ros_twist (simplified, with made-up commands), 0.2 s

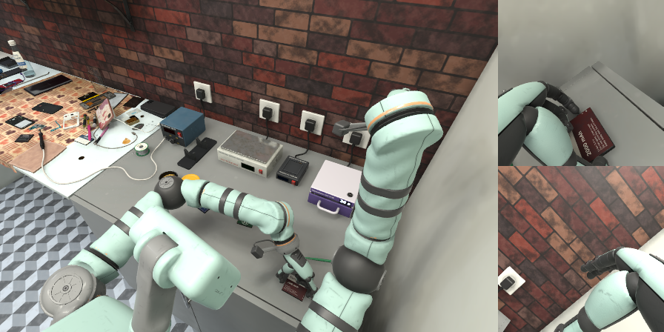R 684 -233 1173, 50 0 -86, 86 0 50, 81, tips 13 -10 103, 18 89 104, 3 90 105. L 481 -165 767, -26 1 -97, 3 100 0, 40, tips 12 -3 98, 12 -75 99, 5 -36 63. Camera 156 -223 1488, 63 36 -68, 49 -87 -1

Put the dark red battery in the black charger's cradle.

right_twist: {linear: {x: 0.000, y: 0.000, z: 0.000}, angular: {x: 0.00, y: 0.00, z: 0.00}}
right_gripper: {position: 0.081}
right_thumb: {thumb_x: 0.000, thumb_y: 0.000, thumb_z: 0.000}
right_index: {index_x: 0.000, index_y: 0.000, index_z: 0.000}
right_middle: {middle_x: 0.000, middle_y: 0.000, middle_z: 0.000}
left_twist: {linear: {x: 0.002, y: 0.001, z: -0.022}, angular: {x: 0.00, y: 0.00, z: 0.00}}
left_gripper: {position: 0.040}
left_thumb: {thumb_x: 0.000, thumb_y: 0.000, thumb_z: 0.000}
left_index: {index_x: 0.000, index_y: 0.000, index_z: 0.000}
left_middle: {middle_x: 0.000, middle_y: 0.000, middle_z: 0.000}
